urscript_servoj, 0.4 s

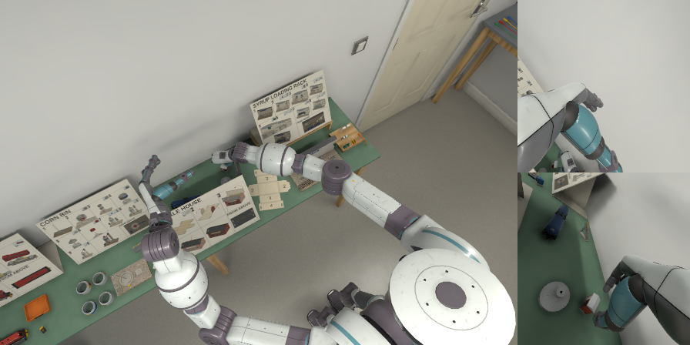R joints 83 6 -80 36 63 -38 -9, 993 21 924, 22 -16 -96, 77 64 6, 29, tips 22 24 153, 22 92 154, 9 54 93. L joints 67 36 -4 100 64 -70 87, 792 282 1523, 38 -92 -10, -91 -39 15, 119, tips 21 14 152, 30 -130 154, 6 -130 154. Torso joints 550. Base. Camera 257 332 2392, 35 -26 -90, -65 -76 -4
servoj([1.4528, 0.0979, -1.3968, 0.6323, 1.1031, -0.6624, -0.1507]) # right
rq_move(193) # right
set_thumb([0.022, 0.024, 0.153]) # right
set_index([0.022, 0.092, 0.154]) # right
set_middle([0.009, 0.054, 0.093]) # right
servoj([1.1636, 0.6264, -0.0709, 1.7433, 1.1114, -1.2281, 1.5170]) # left
rq_move(0) # left
set_thumb([0.021, 0.014, 0.152]) # left
set_index([0.030, -0.130, 0.154]) # left
set_middle([0.006, -0.130, 0.154]) # left
set_torso([0.550])
set_base([0.000, 0.000, 0.0000])

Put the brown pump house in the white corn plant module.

servoj([1.4240, 0.0864, -1.3980, 0.6158, 1.0799, -0.6360, -0.1384]) # right
rq_move(192) # right
set_thumb([0.022, 0.023, 0.153]) # right
set_index([0.022, 0.092, 0.155]) # right
set_thumb([0.021, 0.013, 0.152]) # left
